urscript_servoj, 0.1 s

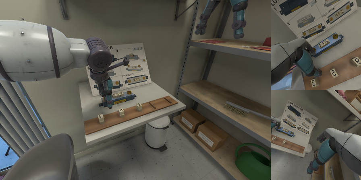R joints 150 75 -66 113 -89 101 -142, 593 -407 371, 0 0 -100, 100 0 0, 119, tips 21 -14 152, 30 130 154, 6 130 155. L joints 144 26 -103 103 79 -80 87, 747 -33 63, -21 -3 -98, -97 -14 21, 49, tips 22 -10 153, 21 -105 155, 9 -54 92. Torso joints 273. Camera 266 -27 396, 82 -26 -51, -30 -96 0
servoj([2.6098, 1.3073, -1.1480, 1.9782, -1.5559, 1.7673, -2.4820]) # right
rq_move(0) # right
set_thumb([0.021, -0.014, 0.152]) # right
set_index([0.030, 0.130, 0.154]) # right
set_middle([0.006, 0.130, 0.155]) # right
servoj([2.5152, 0.4557, -1.7915, 1.8033, 1.3846, -1.3925, 1.5109]) # left
rq_move(149) # left
set_thumb([0.022, -0.010, 0.153]) # left
set_index([0.021, -0.105, 0.155]) # left
set_middle([0.009, -0.054, 0.092]) # left
set_torso([0.273])

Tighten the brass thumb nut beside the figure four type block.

servoj([2.5141, 0.4667, -1.7911, 1.8046, 1.3840, -1.3924, 1.5023]) # left
rq_move(148) # left
set_thumb([0.021, -0.010, 0.153]) # left
set_index([0.021, -0.106, 0.155]) # left
set_middle([0.009, -0.054, 0.093]) # left
